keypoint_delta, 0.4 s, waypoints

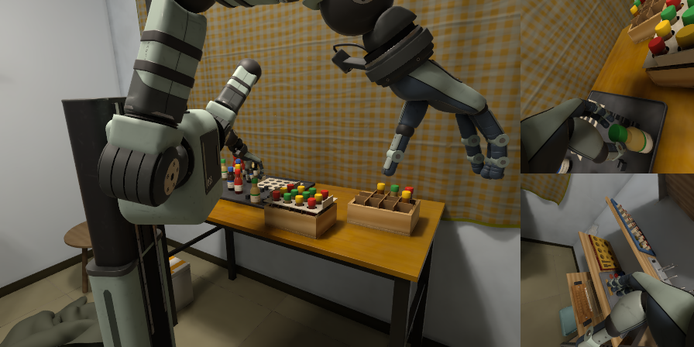R 194 93 333, 0 100 0, 100 0 -10, 81, tips 13 -10 103, 18 89 104, 3 90 105, -11 90 102. L -38 349 1211, 0 100 0, -87 0 -49, 34, tips 13 -16 105, 20 -62 106, 5 -63 105, -9 -34 55. Base. Camera 472, -1 27 96, 100 4 0

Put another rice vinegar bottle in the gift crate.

R499500500501500499501500499 L500512500513501507487500492t500492500i499510500m500508500r500500499 B500500500
